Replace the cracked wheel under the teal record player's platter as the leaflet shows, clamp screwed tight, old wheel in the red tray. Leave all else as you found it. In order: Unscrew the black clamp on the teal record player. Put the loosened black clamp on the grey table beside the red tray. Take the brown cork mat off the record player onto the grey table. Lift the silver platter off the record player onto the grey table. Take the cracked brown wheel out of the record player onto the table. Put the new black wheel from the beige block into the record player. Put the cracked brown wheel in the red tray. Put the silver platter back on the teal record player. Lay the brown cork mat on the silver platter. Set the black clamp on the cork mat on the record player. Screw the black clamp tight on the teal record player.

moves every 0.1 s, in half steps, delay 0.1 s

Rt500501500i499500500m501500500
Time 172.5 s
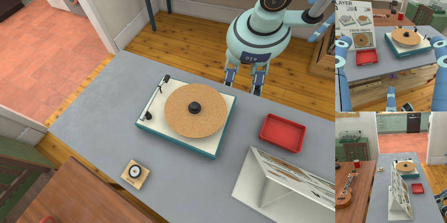C560 R609586364425529440451536579142t500418647i571541647m429541647e597507423

R494500498494510492500t500512500i490494500m510494500
R487502494483524480500
R478504489469540468500t500510499i491495499m509495499
R469506484457556458500t500507499i491495499m509495499
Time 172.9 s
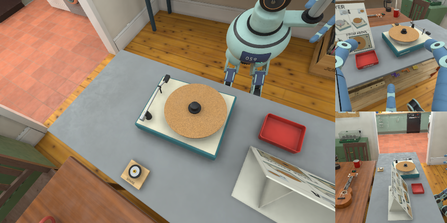C560 R607586363421532447465548581125t500429647i561535647m439535647e597507422

R459506478448568456500t500506500i490495500m510495500
R447506473441574458500t500505500i490494500m510494500
R442506472437576462500t500506500i489494500m511494500
R441504473436578467500t500507500i490494500m510494500
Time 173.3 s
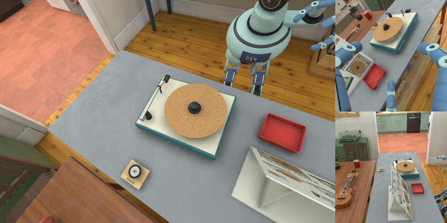C560 R596588359413543476523579557103t500437647i550529647m450529647e600507421

R440504472434580472500t500508500i490494500m510494500
R437504472434582478500t500508500i490494500m510494500
R440504472436582485500t500509500i496497500m504497500
R441502473437584491500t500509500i496498500m504498500
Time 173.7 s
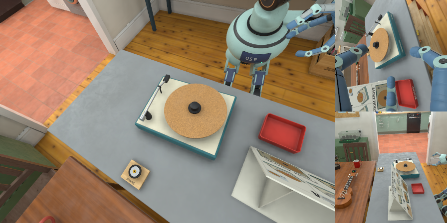C560 R583590354417556505555583489078t500446646i538522647m462522647e601508417

R438502474436586495500t500511500i498499500m502499500
R437502472439586498500t500503500i493496499m507496499
R437502472441586502500t500511498i482490495m518490495
R437504472441590505500t500505499i494496499m506497499
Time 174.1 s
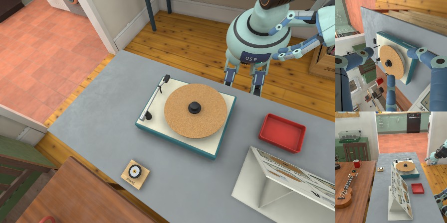C560 R570591348430566527528560425065t500456646i534519646m466519646e601510410

R436504474443590509500t500502500i505503501m495503501
R437504475447590513500
R437504475450592515500
R436506474452594517500
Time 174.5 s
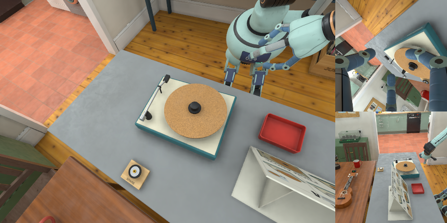C560 R557592343449576540465523409062t500460646i534519646m466520646e597513401

R437508475453594518500
R437510475456594518500
R436512477457598519500
R439514476462596520500
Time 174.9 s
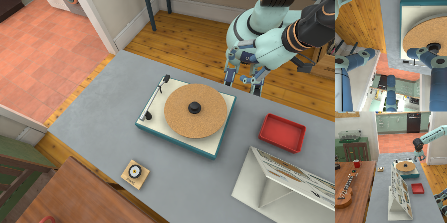C560 R543594337469585542411490455065t500459646i535520646m465520646e590518393

R439518476465596520500
R436520477466600518500
R436522477467600520500
R439524476470598519500
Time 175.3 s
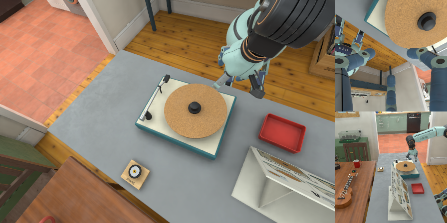C560 R530599332487593535408475531065t500459646i535520646m465521646e580525387

R439526476472600518500
R439528479471602515500
R443528480473602513500
R449526483474604512500
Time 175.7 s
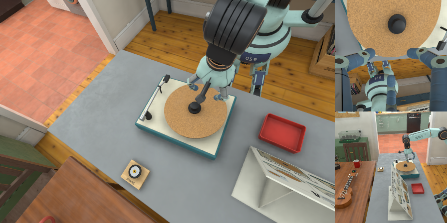C560 R517605327497598522460479589065t500459646i535520646m465520646e571531384

R459524486477598509500
R467520490478590507500
R475514492482572506500
R482510493486554504500
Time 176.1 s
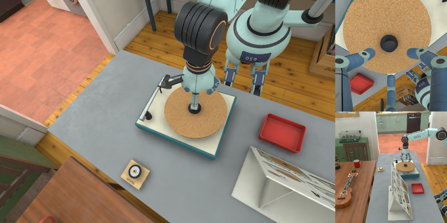C560 R508610323501600506530494595065t500459646i535520646m465520646e565533385

R490506497490532502500
R496502499
R500500500499502502500
R500500500500500500500
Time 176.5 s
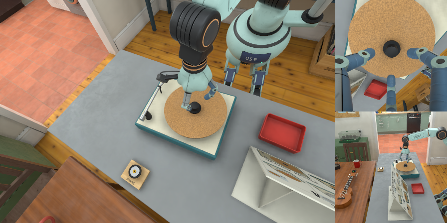C560 R506611322500600500549500587065t500459646i535520646m465520646e564532386

R500500500
hold
R503512500
R504530501
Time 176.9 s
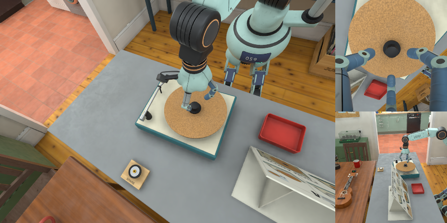C560 R506611322500600500549500587065t500459646i535520646m465520646e564532386

R504544501
R503552503
R502548501
R500538500
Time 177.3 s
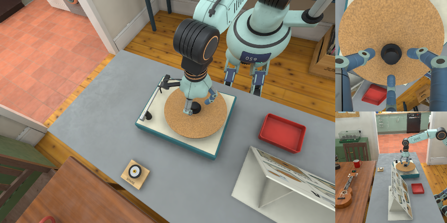C560 R507621323500600500549500587065t500459646i535520646m465520646e564533385

R500524500
hold
hold
Ri499500500m501499500
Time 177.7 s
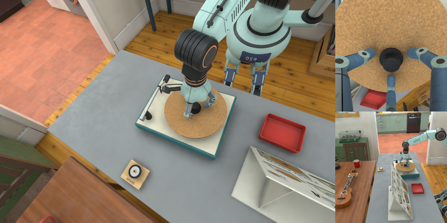C560 R507625323500600500549500587065t500459646i535520646m465520646e563535384

Rt500504500i496498500m504498500
hold
Rt500504500i496497500m504498500
Rt500504500i496497500m504497500
Rt500504500i496498500m504497500
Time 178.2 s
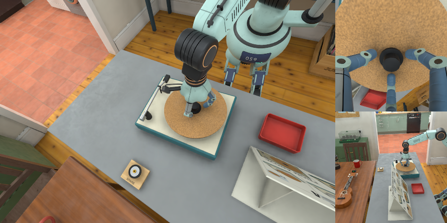C560 R507625323500600500549500587057t500463646i532519646m468519646e563534384

Rt500504500i496498500m504498500
Rt500504500i496498500m504498500
Rt500504500i496498500m504498500
Rt500504500i496498500m504498500
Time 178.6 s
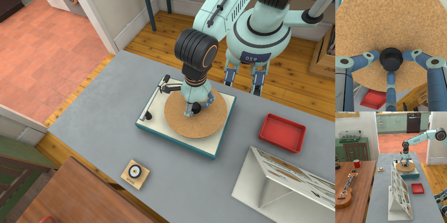C560 R507625323500600500549500587047t500468646i527516646m473516646e563534384

Rt500504500i496498500m504498500
Rt500504500i496498500m504498500
Rt500504500i496498500m504498500
Rt500504500i496498500m504498500
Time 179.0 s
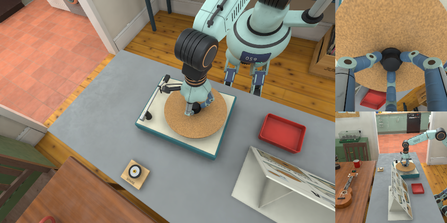C560 R507625323500600500549500587037t500473646i523513646m477513646e563534384

Rt500504500i496497500m504498500
Rt500504500i499499500m504497500
Rt500499500i501500500m504497500
Rt500505498i493495497m506496497
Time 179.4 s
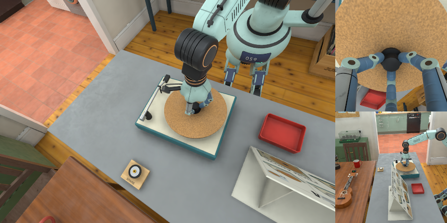C560 R507625323500600500549500587029t500477647i520512647m482511647e563534384

Rt500514494i480488490m517490490
Rt500515493i480488489
Rt500517492i478487487m520489488
Rt500517492i477486486m521488487
R500500500500488500500
R500500500500470500500m521489487
R500500500500442500500
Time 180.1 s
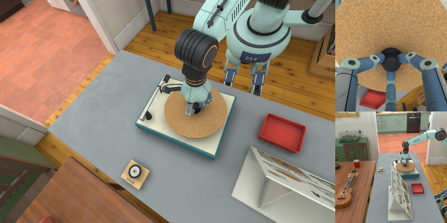C560 R507625323500600500545500589025t500479646i518512646m483509646e563534384

R500500500500414500500i479484486
R500500497500398500500
R500500497500394500500t500519491i476482484m525489485
R500500497500394500500t500521489i473480481m528487482
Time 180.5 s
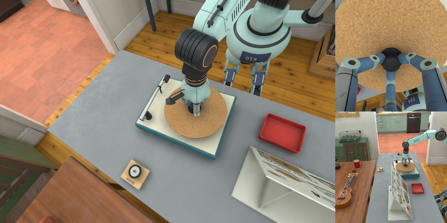C560 R507625323500600500489500599025t500479645i518512646m483509646e563534384

R500500497500394500500t500523487i470479478m530486479
R500500497500392500500
R500500497500394500500i471478478m531486479
R500500497500394500500
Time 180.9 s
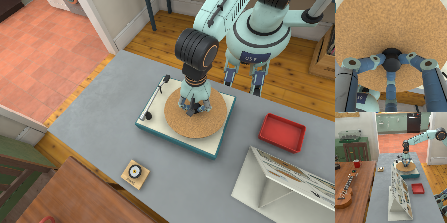C560 R507625323500600500421500561024t500480645i517513646m483509645e563534384

R501500496500392500500
R501500496500392500500
R501500496500394500500
R503500497501396498500
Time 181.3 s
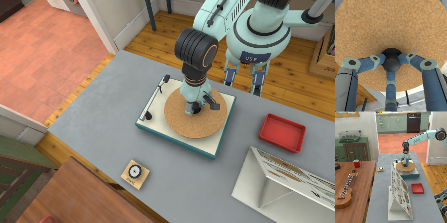C560 R507625323500600500401500486024t500480645i517513646m483509646e563534384

R504500495501394498500
R504500495500392500500
R504500495500394500500i472477478m532487479
R505500497500392500500
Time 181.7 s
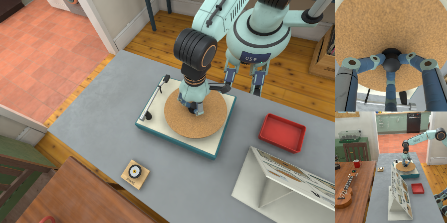C560 R507625323500600500440500420024t500480645i517512646m483509646e563534384

R505500497500392500500
R504500498502392501500
R506500500502394501500
R506500500503392500500
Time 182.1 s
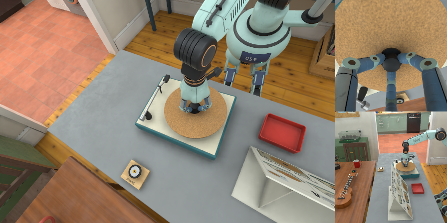C560 R506625323500600500516500401024t500479645i518511646m484510645e563534384

R506500500501394498500
R504500501500392500500
R504500501500394500500i469482478m529485479
R504500501502392501500
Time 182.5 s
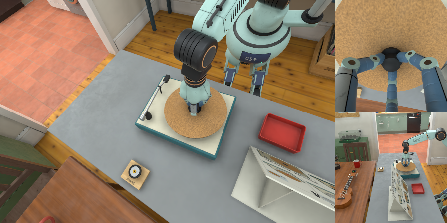C560 R507625322500600500582500443024t500479645i520509646m485511645e563534384

R503500503502392501500
R503500503500392500500i469483479m528484480
R502500501500394500500
R502500501500422500500
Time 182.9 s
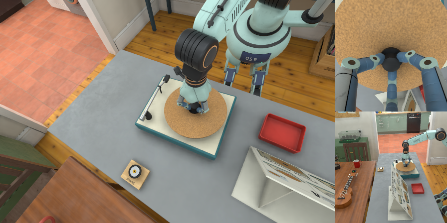C560 R507625322500600500598500520024t500479645i520509646m485511645e563534384

R502500501500464500500
Ri468484479m527483480
hold
R500500500500500500500t500522488i469485480m526484481
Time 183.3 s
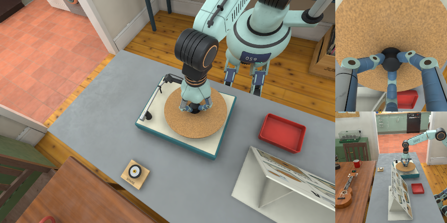C560 R507625322500600500585500553024t500479645i519509646m485511645e563534384

Rt500511495i484492492m514492492
R499500502t500499500i500499500m501500500
Rt500498500i502501500m498501500
Rt500496500i503502500m497502500
Rt500492500i507505500m491505500
Rt500491500i508506500m489505500
Rt500495501i507506501m491503501
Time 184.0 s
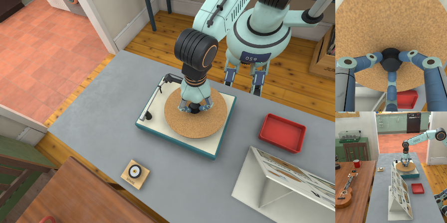C560 R507625323500600500585500553038t500472646i524512646m479514646e563534384

Ri502503501m496501501
hold
R500498500500528500500i499499500m500499500
R500498500500574500500i499499500
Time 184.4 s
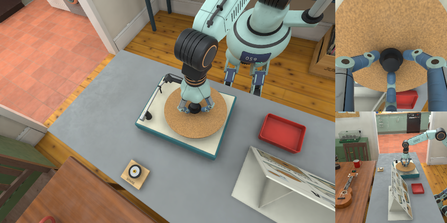C560 R507625323500600500586500551048t500468646i528516647m472516647e563534384

R500500500500602500500
R500500500500608500500
R500500500500610500500
R501500498500610500500
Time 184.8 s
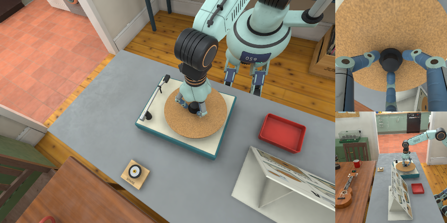C560 R507625323500600500598500480047t500468646i528516647m472516647e563534384

R501500498500612500500
R500500500500610500500
R500500500498608499500
R500500500498612499500
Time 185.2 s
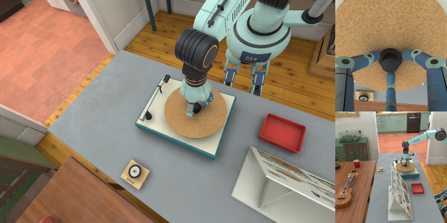C560 R507625323500600500552500414047t500468646i528516647m472516647e563534384

R500500500500612500500
R498500499500608500500
R498500499500608500500
R499500502500610500500
